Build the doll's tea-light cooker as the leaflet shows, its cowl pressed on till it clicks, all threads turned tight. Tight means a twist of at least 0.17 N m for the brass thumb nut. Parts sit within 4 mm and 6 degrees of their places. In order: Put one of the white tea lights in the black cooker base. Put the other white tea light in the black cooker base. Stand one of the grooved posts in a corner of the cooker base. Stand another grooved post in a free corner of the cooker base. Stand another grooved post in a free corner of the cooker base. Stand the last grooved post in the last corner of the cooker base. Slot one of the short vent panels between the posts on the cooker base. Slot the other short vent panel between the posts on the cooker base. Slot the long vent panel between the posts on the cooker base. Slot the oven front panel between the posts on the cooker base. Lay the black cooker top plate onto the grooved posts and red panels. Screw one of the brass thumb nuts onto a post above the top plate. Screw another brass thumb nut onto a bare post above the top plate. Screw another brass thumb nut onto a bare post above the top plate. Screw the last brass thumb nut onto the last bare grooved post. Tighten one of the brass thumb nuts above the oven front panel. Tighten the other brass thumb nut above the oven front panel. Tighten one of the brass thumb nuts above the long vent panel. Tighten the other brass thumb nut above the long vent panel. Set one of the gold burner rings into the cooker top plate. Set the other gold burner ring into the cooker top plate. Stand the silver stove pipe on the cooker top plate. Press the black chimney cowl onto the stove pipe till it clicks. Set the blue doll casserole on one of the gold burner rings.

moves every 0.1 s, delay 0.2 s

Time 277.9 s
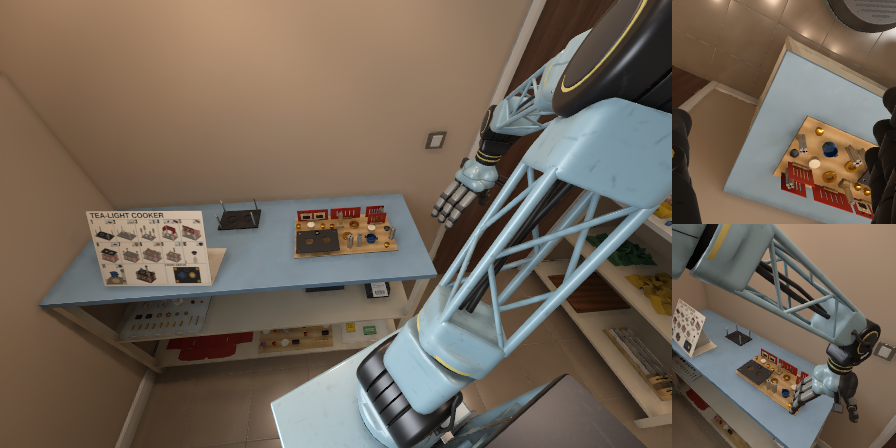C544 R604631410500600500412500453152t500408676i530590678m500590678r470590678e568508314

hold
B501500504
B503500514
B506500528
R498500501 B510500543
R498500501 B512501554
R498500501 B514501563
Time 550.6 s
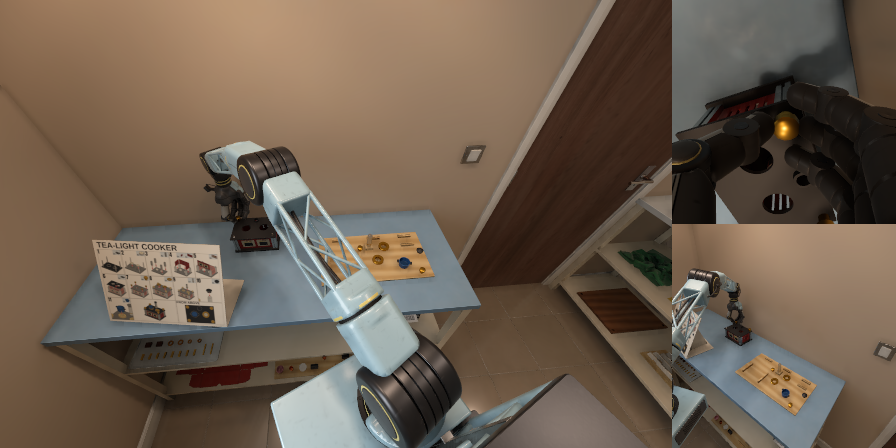C544 R391687460500600500529500596019t500480675i530511676m500522678r470512676e462578378

Rt500509497i500501500m500490497r500501501
Rt500508497m500491497
Rt500504499m500496499
Rt500500499i500499500m500500501r500499499
R500499501500487500500t500499500i500501500m500501500r500500499
R500500501500469500500
R501500500500457500500t500500499i500502500m500501499r500502500
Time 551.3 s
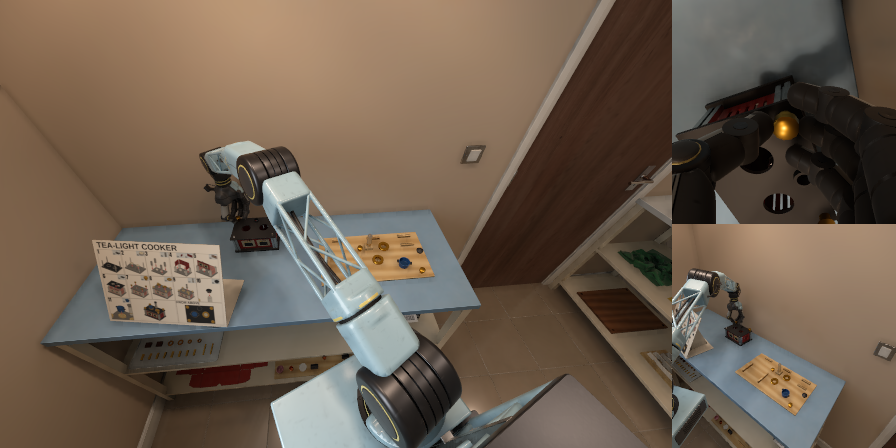C544 R390687460500600500529500596020t500479676i530511676m500522678r470513677e462578378

R501500500500454500500t500499500i500502500m500502500r500503500
R501500500500454500500t500495500i500507501m500505500r500508501
R500500500499455500500t500494500i500510502m500504500r500509502
R501500500499455500500i500510502m500501500r500508502
R500500500500455500500t500498500m500499500
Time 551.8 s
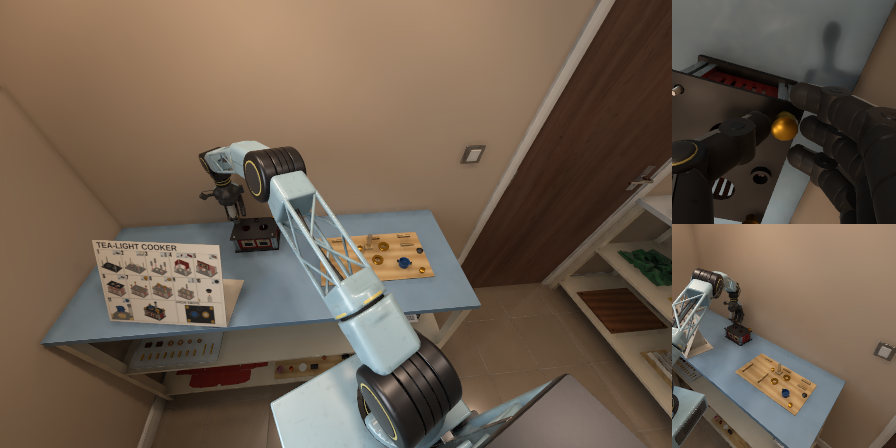C544 R390687460500600501461500592026t500476676i530514676m500525678r470516676e465578380

R500500500500455500500r500503501
R500500500500455500500t500501500i500502500e511504509
R500500500499454500500m500499500
R501500500499454500500
R500500499500455500500
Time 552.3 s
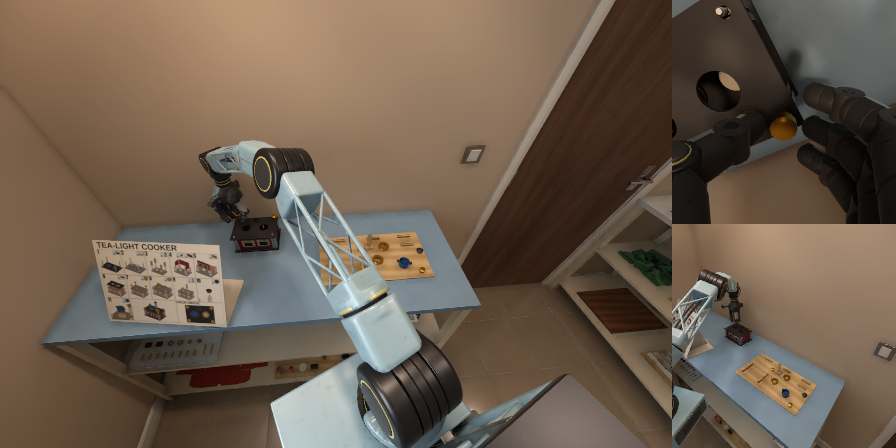C544 R390687460500600501409500542031t500472676i530524678m500526678r470524678e470580384

R500500500500455500500
R500500500500455500500
R500501500500455500500
R501500500500455500500
R501499500499455500500
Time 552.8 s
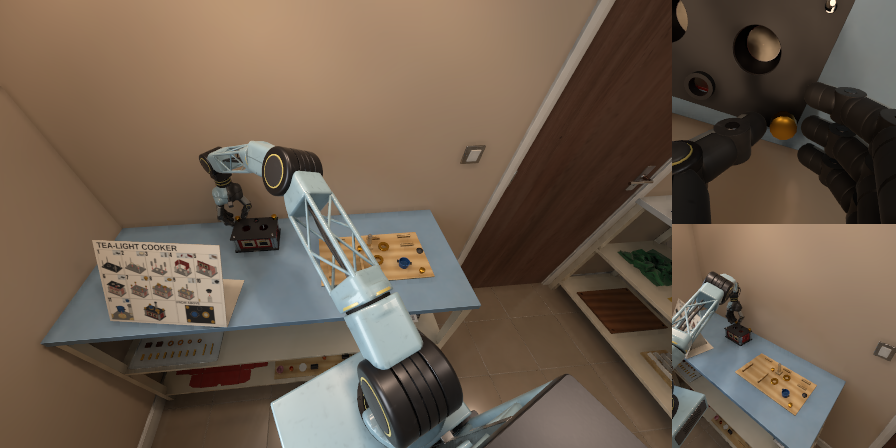C544 R390687460500600500411500455030t500473676i530525678m500525678r470525678e474582388

R500500500499454500500
R500500500500454500500
R500500500500455500500e509507506
R500500500500455500500
R500501500500455500500
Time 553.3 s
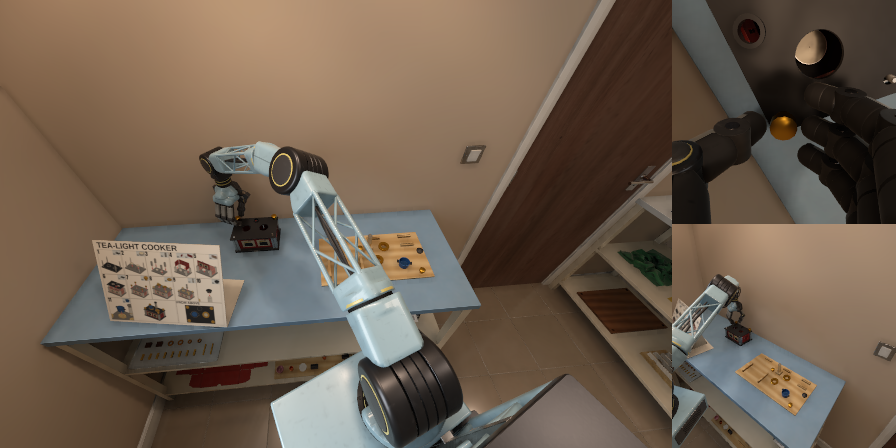C544 R391687460500600500465500406029t500473676i530525678m500525678r470525678e478585390

R500500500500462500500
R500499499500478500500
hold
hold
hold
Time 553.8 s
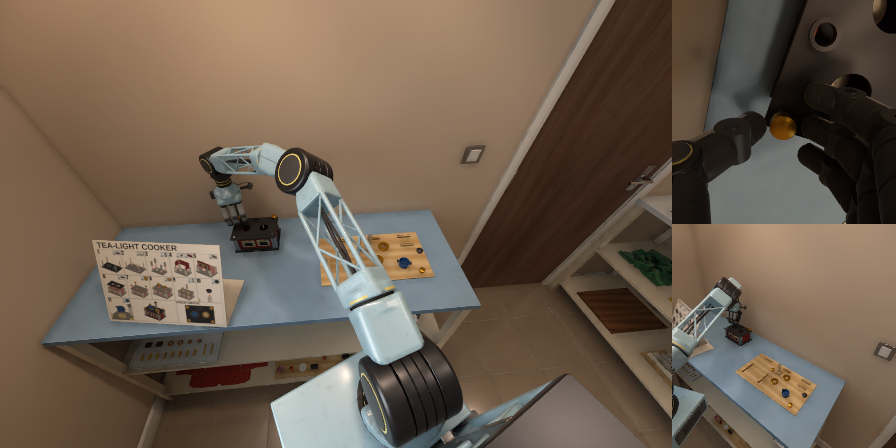C544 R390687460500600500539500408029t500473676i530525678m500525678r470525678e480588393

Rt500503500i500498500m500497500r500497500
Rt500505500i500495500m500494500r500495500
Rr500495500
Rt500505500i500495500m500494500r500495500
Rt500501500i500501500m500499500r500499500
R500500500500503500500t500505498i500499499m500496498r500498499
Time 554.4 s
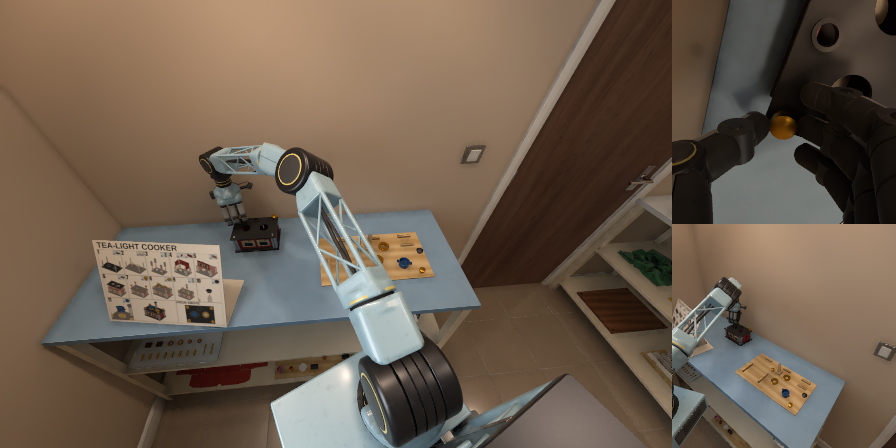C544 R390687460500600500539500408023t500475676i530522678m500522678r470521678e480588393

R500501500500518500500t500511496i500496498m500494497r500496498
R500500500500534500500t500514495i500494498m500492497r500494498
R500500499500542500500t500513495
R501499499500544500500t500513495i500496499m500490497r500496499
R501499499500545500500e497494496
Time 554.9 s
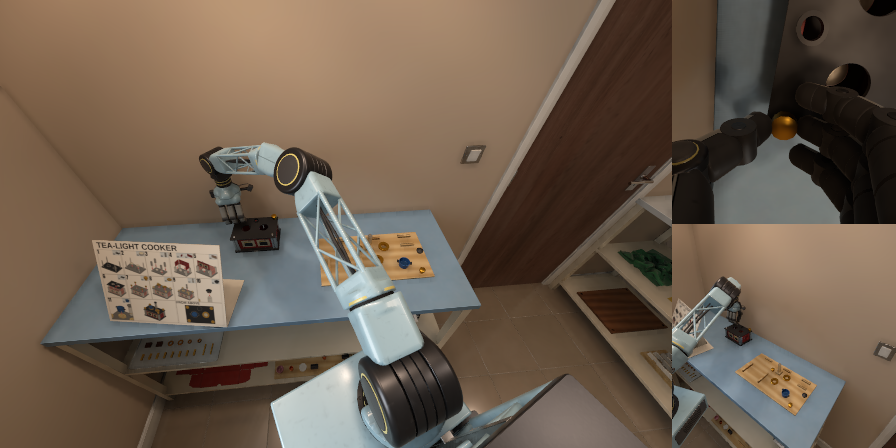C544 R390687460500600500523500403019t500478675i530518677m500520678r470517677e479587392

R500499499500545500500
R500499499500545500500m500489497
R500499498501545500500
R500499498501546500500
R500499499500546500500r500499500
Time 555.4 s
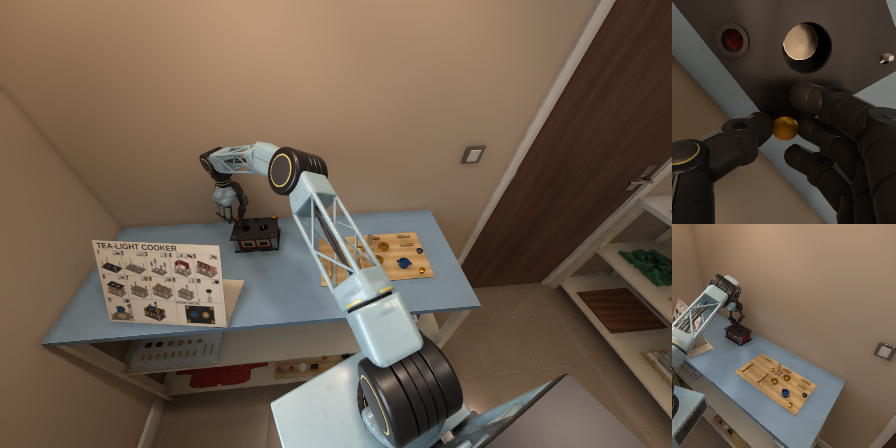C544 R390687460500600500440500420019t500479675i530513675m500521678r470512676e476584389

R499499499500546500500i500499500
R499499499500547500500
R499499499500547500500e494496494
R499499499500546500500
R499499499500546500500
